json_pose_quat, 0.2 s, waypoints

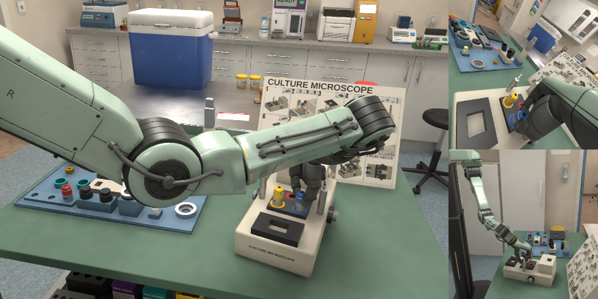R 420 -560 119, 2 0 -100, 96 27 2, 8, tips 19 38 149, 21 77 150, 8 53 84, -13 51 74. Camera -233 -367 561, 89 -2 -45, -1 -100 3
{"arm": {"position": [0.420, -0.560, 0.119], "rotation": [0.010, 0.605, 0.796, 0.006], "gripper": 0.008, "thumb": [0.019, 0.038, 0.149], "index": [0.021, 0.077, 0.150], "middle": [0.008, 0.053, 0.084], "ring": [-0.013, 0.051, 0.074]}}

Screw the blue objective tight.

{"arm": {"position": [0.420, -0.559, 0.119], "gripper": 0.014, "thumb": [0.019, 0.034, 0.149], "index": [0.021, 0.080, 0.150], "ring": [-0.013, 0.051, 0.073]}}
